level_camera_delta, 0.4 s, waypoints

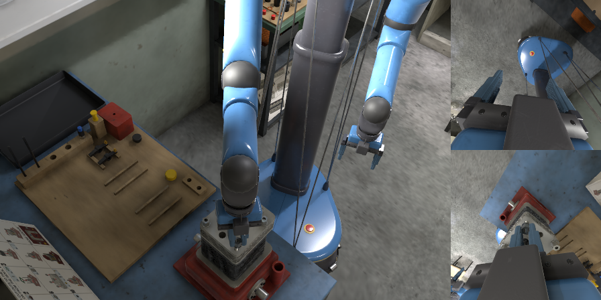R 47 955 509, 2 99 -10, -99 1 -12, 16. L 439 1148 895, 0 100 0, -93 0 36, 94. Base. Camera 2040, 2 78 63, 100 -2 0

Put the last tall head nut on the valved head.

R498509499500500500494 L500500500500500500500 B500500500
